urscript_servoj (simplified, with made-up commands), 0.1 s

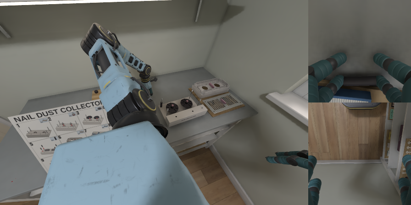R joints 108 22 -87 99 108 -97 -12, 411 -21 275, 0 0 -100, 0 100 0, 112, tips 19 -66 131, 19 66 131, -19 66 131, -19 -66 131. L joints 37 116 -87 93 117 -43 66, 198 642 16, 3 1 -100, 16 -99 0, 35, tips 18 26 131, 19 -25 131, -19 -30 132, -19 30 132. Torso joints 700. Base. Head 72 49. Camera 76 77 577, 20 63 -75, 95 -30 0
right: servoj([1.8850, 0.3832, -1.5201, 1.7223, 1.8866, -1.6888, -0.2051])
right: rq_move(0)
right: set_thumb([0.019, -0.066, 0.131])
right: set_index([0.019, 0.066, 0.131])
right: set_middle([-0.019, 0.066, 0.131])
right: set_ring([-0.019, -0.066, 0.131])
left: servoj([0.6462, 2.0199, -1.5225, 1.6230, 2.0411, -0.7522, 1.1463])
left: rq_move(176)
left: set_thumb([0.018, 0.026, 0.131])
left: set_index([0.019, -0.025, 0.131])
left: set_middle([-0.019, -0.030, 0.132])
left: set_ring([-0.019, 0.030, 0.132])
set_torso([0.700])
set_base([0.000, 0.000, 0.0000])
set_head([1.2620, 0.8510])

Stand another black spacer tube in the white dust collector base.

right: servoj([1.8851, 0.3823, -1.5201, 1.7216, 1.8867, -1.6890, -0.2050])
left: servoj([0.6476, 2.0277, -1.5168, 1.6274, 2.0425, -0.7598, 1.1455])
left: rq_move(175)
left: set_index([0.019, -0.026, 0.131])
left: set_middle([-0.019, -0.020, 0.130])
left: set_ring([-0.019, 0.022, 0.131])
set_base([0.000, 0.000, -0.0004])
